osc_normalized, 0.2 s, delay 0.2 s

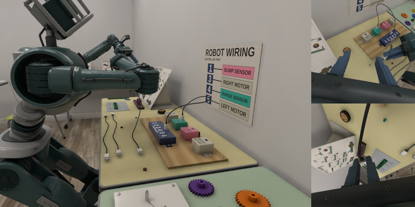R 366 189 184, 36 63 -69, -72 -28 -63, 15. L 397 343 320, 51 -60 -62, -76 -65 0, 56. Base. Camera 221 -890 359, 25 94 -24, 97 -25 1

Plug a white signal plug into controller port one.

[0.065, -0.140, 0.036, -0.155, -0.156, 0.061, 1.00, 0.000, 0.000, 0.000, 0.000, 0.000, 0.000, -0.01, 0.000, 0.000, 0.000]
